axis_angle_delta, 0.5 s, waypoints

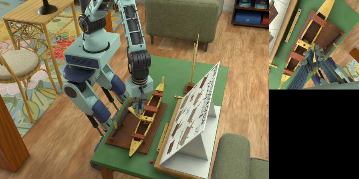R 391 -333 167, -10 8 -99, -69 -73 1, 7. Base. Camera 720 -1133 1001, -30 71 -64, 94 35 -6

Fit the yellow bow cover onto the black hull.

position: 1.8 -13.5 -0.8; rotation: -0.01 -0.01 -1.00 38.4; gripper: 0.0
base: 0.0 0.0 0.0
